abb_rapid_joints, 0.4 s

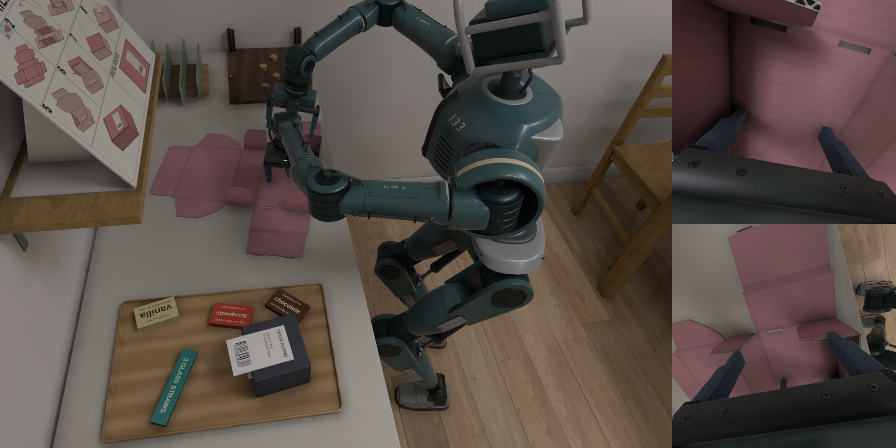R joints 103 44 -110 98 93 -73 -39, 504 -208 93, 13 1 -99, -99 -3 -13, 110. L joints 82 1 -96 69 88 -74 -21, 486 -78 16, 1 -14 -99, 100 3 0, 96. Torso joints 336. Base. Camera 309 908 953, 3 -67 -74, -99 -11 6
T_ROB_R: MoveAbsJ [102.9,43.8,-110.0,97.8,92.7,-73.0,-39.0], vmax, fine, tool0;
T_ROB_R: g_MoveTo 109.8;
T_ROB_L: MoveAbsJ [82.4,1.5,-96.3,68.6,88.3,-73.7,-21.1], vmax, fine, tool0;
T_ROB_L: g_MoveTo 96.3;
Set_torso [335.6];
Set_base [0.0,0.0,0.0];

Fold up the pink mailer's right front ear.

T_ROB_R: MoveAbsJ [102.3,41.2,-110.5,92.3,93.9,-72.3,-41.7], vmax, fine, tool0;
T_ROB_R: g_MoveTo 110.0;
T_ROB_L: MoveAbsJ [81.1,1.2,-97.3,68.0,87.3,-72.3,-21.5], vmax, fine, tool0;
T_ROB_L: g_MoveTo 96.5;
Set_torso [333.1];
Set_base [-0.2,0.0,0.0];
